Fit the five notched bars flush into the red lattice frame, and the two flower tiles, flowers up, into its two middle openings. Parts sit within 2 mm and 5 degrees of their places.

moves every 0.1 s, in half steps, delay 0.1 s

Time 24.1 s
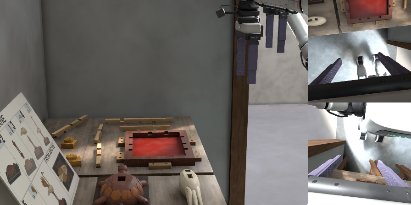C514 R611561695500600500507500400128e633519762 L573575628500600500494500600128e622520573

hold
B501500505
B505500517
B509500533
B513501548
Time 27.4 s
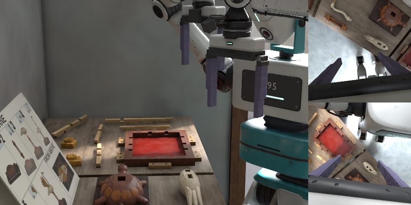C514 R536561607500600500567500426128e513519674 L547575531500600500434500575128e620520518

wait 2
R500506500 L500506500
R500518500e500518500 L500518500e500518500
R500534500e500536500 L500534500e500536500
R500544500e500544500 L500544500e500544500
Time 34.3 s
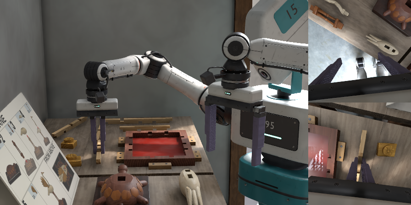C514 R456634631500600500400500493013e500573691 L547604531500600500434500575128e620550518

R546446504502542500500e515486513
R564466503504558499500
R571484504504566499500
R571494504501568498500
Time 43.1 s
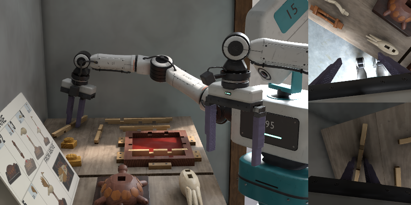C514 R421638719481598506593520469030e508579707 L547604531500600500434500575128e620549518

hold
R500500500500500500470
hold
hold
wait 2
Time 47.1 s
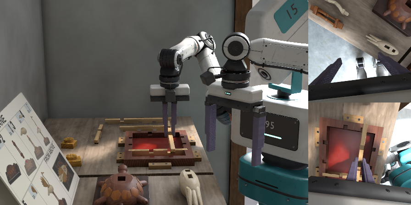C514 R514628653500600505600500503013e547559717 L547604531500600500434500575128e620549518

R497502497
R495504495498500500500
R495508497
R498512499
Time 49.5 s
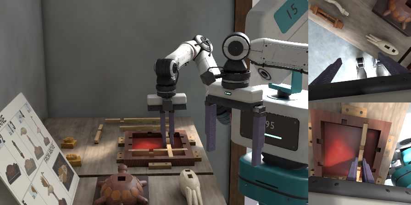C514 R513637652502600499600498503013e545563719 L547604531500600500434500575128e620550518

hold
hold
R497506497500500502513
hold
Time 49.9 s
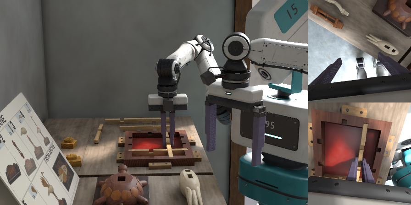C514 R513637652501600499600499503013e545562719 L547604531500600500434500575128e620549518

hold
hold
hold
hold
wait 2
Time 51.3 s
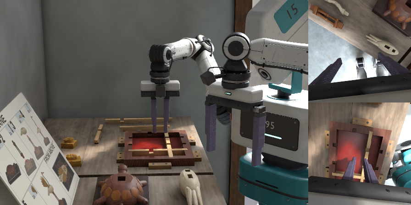C514 R506626655500600499600500503026e545563720 L547604531500600500434500575128e620550518

R408498554
R406502553502502501500
R407502552
R407502552
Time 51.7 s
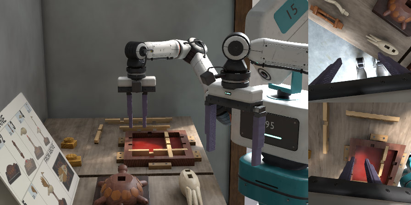C514 R486624666501600499600499502036e539565719 L547604531500600500434500575128e620550518

R406502553
R408502554502502501500e450516487
R409504552
R414508547
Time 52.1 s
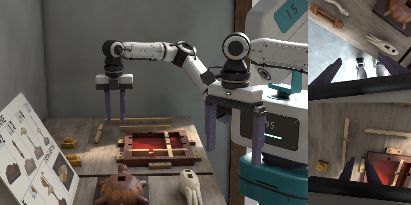C514 R464624679501600499600499501036e529568717 L547604531500600500434500575128e620549518

R426512542
R449516528
R473518515
R487512507
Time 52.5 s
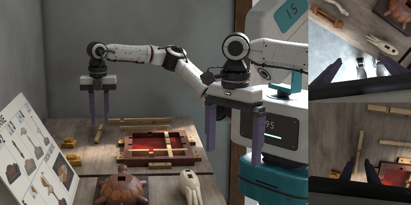C514 R452626686501600499600499501036e520571713 L547604531500600500434500575128e620549518

hold
hold
hold
R500510500
R500522500502502500500
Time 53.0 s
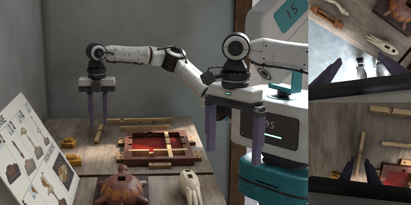C514 R450628687500600500600500501036e520571713 L547604531500600500434500575128e620549518

R498536499
R498546500
R500540500
R500528500500500502500
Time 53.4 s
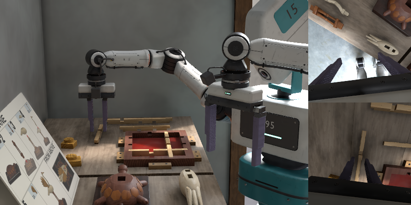C514 R450635687500600500600500500036e519574714 L547604531500600500434500575128e620549518

hold
R500504500
hold
R500500500500500500464
hold
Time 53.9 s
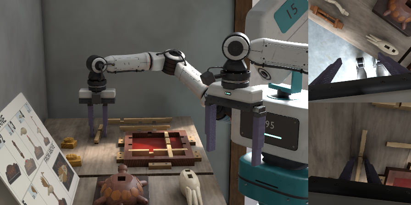C514 R450639687499600501600501500036e519575715 L547604531500600500434500575128e620549518

hold
hold
hold
hold
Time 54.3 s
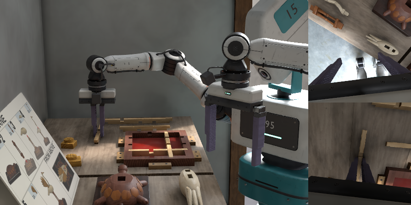C514 R450639687499600501600501500013e519575715 L547604531500600500434500575128e620549518

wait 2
R500486500
R502470500
R511448493500492500500
R523434482500480500500
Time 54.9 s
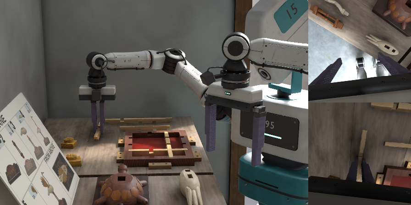C514 R450634686499600501600501500013e520574714 L547604531500600500434500575128e620549518

R547444464498460499500e520490508
R568466449498444499500e527502518
R577484443498436499500e525508521
R581494440497432497500
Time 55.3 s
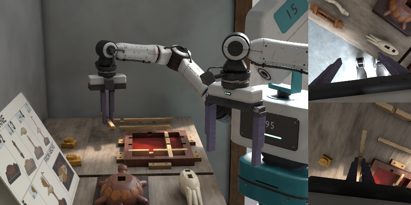C514 R461624678499600500594501533013e524571716 L547604531500600500434500575128e620550518

R582500438497430497500e521500511
R582502438497432497500e522490505
R582502438497432497500
R582502438497432497500
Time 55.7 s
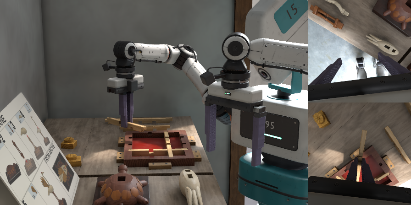C514 R479624665501600499566500575013e529571718 L547604531500600500434500575128e620550518

R582502440499432494500
R581502440499432496500e488498493
R575510443499436496500e495484489
R567520452499444496500e487492489
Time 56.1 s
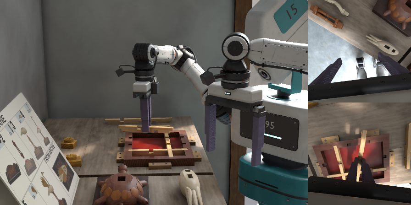C514 R496624652502600500521499598013e528572718 L547604531500600500434500575128e620550518

R546526467497464497500e484506493
R522524480497482497500
R508514492
hold
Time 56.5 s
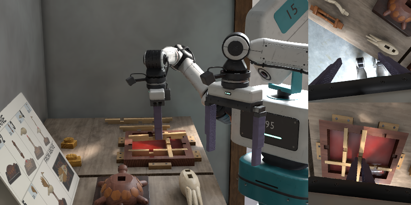C514 R505629646504600501497499600013e526571717 L547604531500600500434500575128e620550518

hold
hold
R498510500
R498516500
R498514500
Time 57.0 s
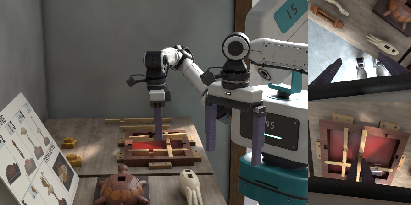C514 R505630646504600501497500600013e525572717 L547604531500600500434500575128e620550518

R498506500
R496502501
R494502501
R496504501499500502500
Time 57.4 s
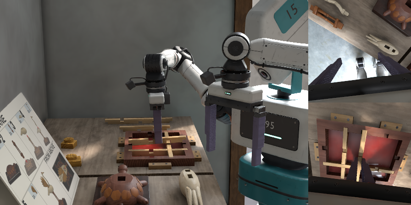C514 R504632646504600500497500600013e525573717 L547604531500600500434500575128e620550518

R498508500500500508500
R498512500508498508500
R498512500517498504500
R498510500519500502500
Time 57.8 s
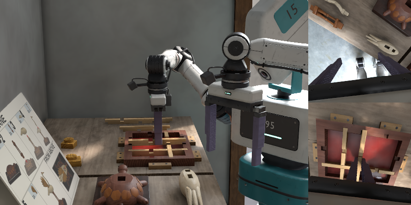C514 R504633647501600501497499600013e525572717 L547604531500600500434500575128e620550518

R500508498515500503500
R499506496509500502500
R499504494502500500500
R501502494
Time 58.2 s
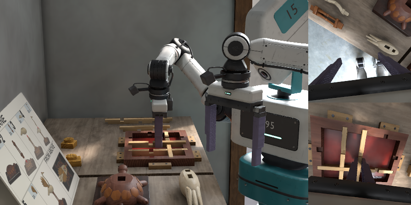C514 R504635646499599514497486599013e523564710 L547604531500600500434500575128e620550518

R501502494496500499500
R499504494487500499500
R499508496481500498500
R499512496482500500500
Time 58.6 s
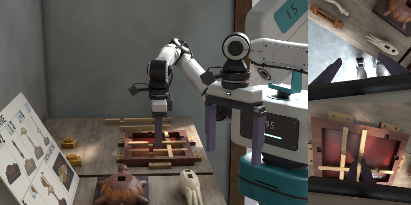C514 R504635646499599513497487599013e523566711 L547604531500600500434500575128e620550518

R500514498485500499500
R499510496492500500500e498532517
R497506497e493516506
Re496504501
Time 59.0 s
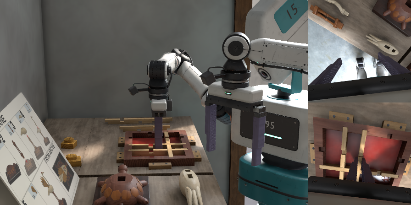C514 R504637646499600500497500600013e524575718 L547604531500600500434500575128e620549518

hold
hold
R497504497498500500513
hold
hold
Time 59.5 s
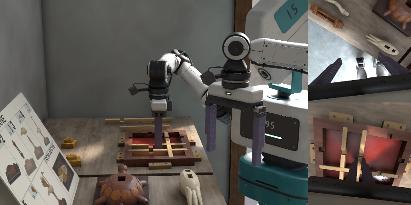C514 R504637646499600500497500600013e524576718 L547604531500600500434500575128e620550518

hold
R500498500
R500488500
R500476502
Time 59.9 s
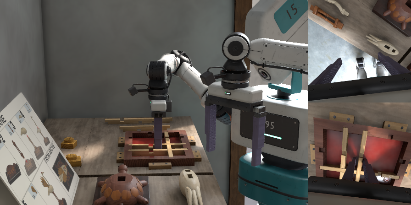C514 R504638645499600500497500600026e523576718 L547604531500600500434500575128e620550518

R498456511
R493442524
R485450551e542496521
R479468579501498498510e567496532
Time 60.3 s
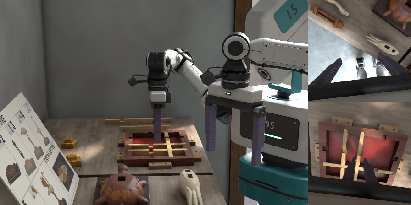C514 R503630647499600500497500600026e526574719 L547604531500600500434500575128e620550518

R477484594e585490530
R476496598e580500527
R474500600e566514526
R474500600
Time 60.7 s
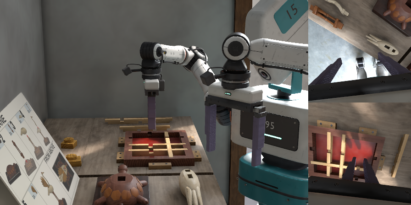C514 R499624664500600499496501600026e542574725 L547604531500600500434500575128e620550518

R474500599502500501500
R474502600
R474502600
R474500600502498500500
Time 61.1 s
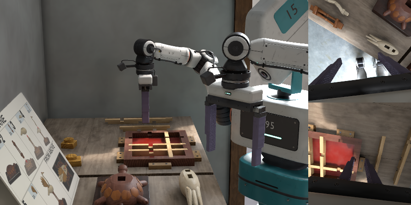C514 R492624688500600499496501600036e552578729 L547604531500600500434500575128e620550518

R474500600
R474502600
R474502599e505484495
R473502597e501482494
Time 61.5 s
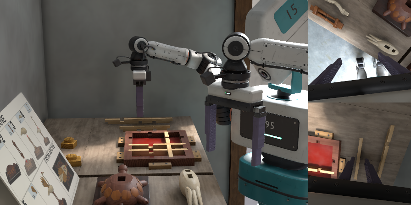C514 R487624709501600498495502600036e555580730 L547604531500600500434500575128e620550518

R476506590e491492496
R479512577e487502499
R486516553504498501500e490506502
R490516529
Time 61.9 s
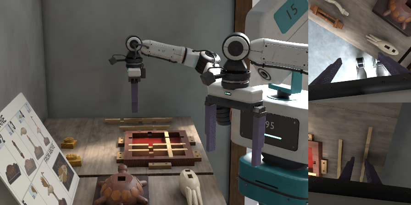C514 R482626728501600498495502600036e554579729 L547604531500600500434500575128e620550518

R494510512
hold
hold
R500510500
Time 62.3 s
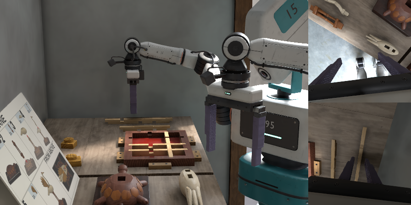C514 R481628732500600500494500600036e553580730 L547604531500600500434500575128e620549518

R502522501
R502536501
R502544501
R500540500
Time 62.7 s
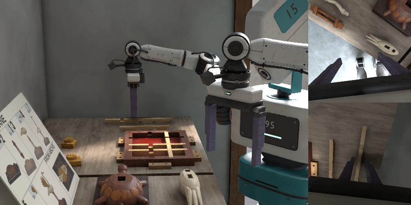C514 R481632732500600500495500600036e554581730 L547604531500600500434500575128e620549518

R500526500
R500512500
hold
hold
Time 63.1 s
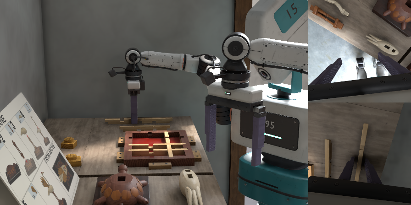C514 R481638732500600500495500600036e555583731 L547604531500600500434500575128e620549518

R500500500500502500464
hold
hold
hold
hold
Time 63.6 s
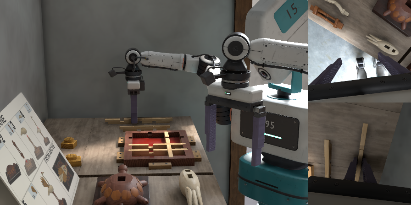C514 R481639732500600500495500600013e555582731 L547604531500600500434500575128e620549518

hold
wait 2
R500488500
R501472498
R504450489500506500500
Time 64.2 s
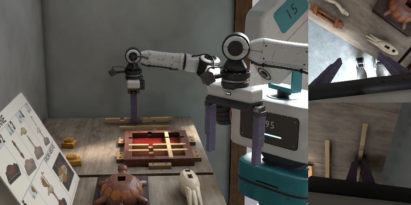C514 R481637732500600500495500600013e555582731 L547604531500600500434500575128e620549518

R506436474500514500500
R512444446500530502500
R516464420500546502500e512478491
R519482405500556500500
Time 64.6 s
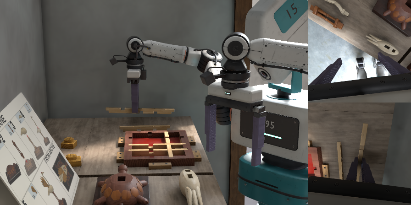C514 R483626726499600500508500600013e556577729 L547604531500600500434500575128e620549518

R521496397498558500500
R523500394499560502500
R523500394499560502500e501470485
R523500394498560500500e484486491
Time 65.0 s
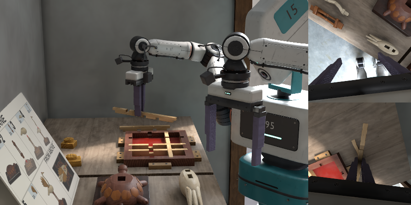C514 R487624704498600502549499587013e558571726 L547604531500600500434500575128e620550518

R521502395498560500500e473486492
R523502394498560500500e463488490
R523500394500560500500e457480483
R521502395500560500500e447478477
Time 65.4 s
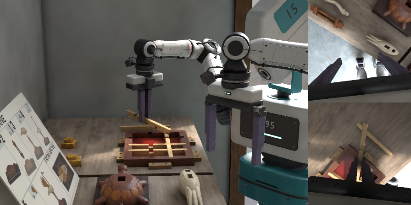C514 R492624682498600504582500557013e553567724 L547604531500600500434500575128e620549518

R522504398498558500500e450470469
R521510407498552500500e455468465
R518516420498546500500e452480468
R510522446498530499500e462492480
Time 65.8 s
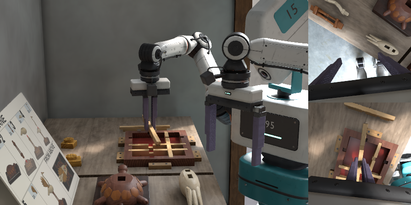C514 R497625660499600506598500518013e543559717 L547604531500600500434500575128e620549518

R506522472498516499500e481498490
R501514487
hold
R500500500
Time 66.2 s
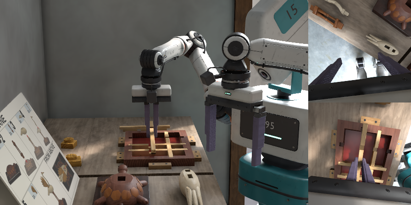C514 R499629653500600506600500503013e537558713 L547604531500600500434500575128e620550518

hold
hold
R498508499498500500500
R496514499
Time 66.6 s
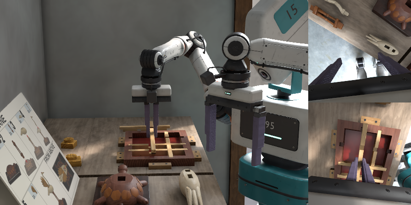C514 R499629653500600505600500503013e537558713 L547604531500600500434500575128e620550518

R498512499
R500506498
R499504496
R499502494498500500500
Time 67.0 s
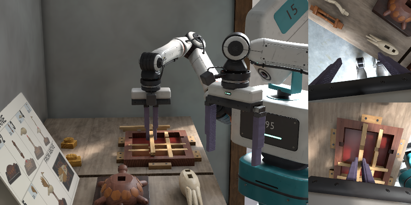C514 R498631652500600504600500503013e537559714 L547604531500600500434500575128e620550518

R499506496496500501500
R500510498494500499500
R500514500494500491500
R502514500496500482500
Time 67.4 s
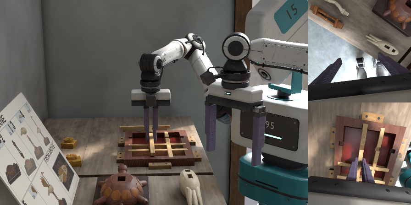C514 R498632652500600501600500503013e537560715 L547604531500600500434500575128e620550518

R502512501498500482500
R500508500501500485500
R498506500500500492500
R496504499
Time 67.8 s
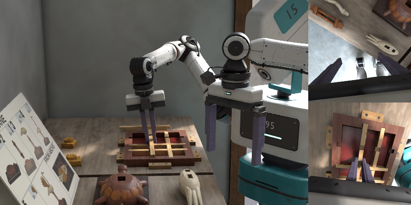C514 R498635652512599500599488503013e532562714 L547604531500600500434500575128e620550518

R494504501
R492504502499500504500
R494506499498500511500
R496508499500500518500
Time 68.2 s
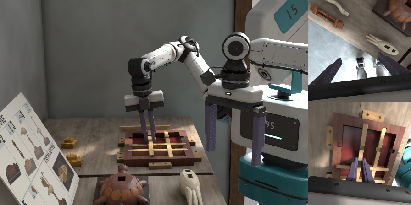C514 R498635652512599499599488503013e531563714 L547604531500600500434500575128e620550518

R496510499500500518500
R498512500499500515500
R498508499
R498504499499500504500
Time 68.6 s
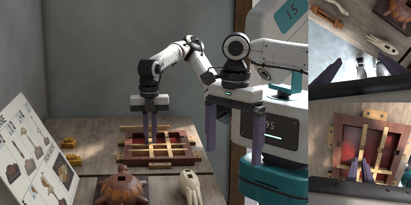C514 R498637652501600499600500503013e536562716 L547604531500600500434500575128e620550518

hold
hold
R498506499500500500513
hold
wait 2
